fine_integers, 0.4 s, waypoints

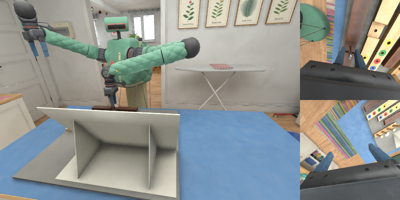R 739 3 395, 0 0 -100, 0 100 0, 110. L 547 305 63, 0 0 -100, 94 34 0, 28. Base. Camera 1134 937 449, -78 -46 -41, -49 87 -4
73897,306,39486,-3,-31414,-39,11000,54747,30537,6279,18107,25667,11,2848,0,0,0

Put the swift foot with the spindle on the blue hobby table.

73899,323,39485,-2,-31423,-23,11000,54714,30511,6272,18107,25667,8,48,-1,3,5
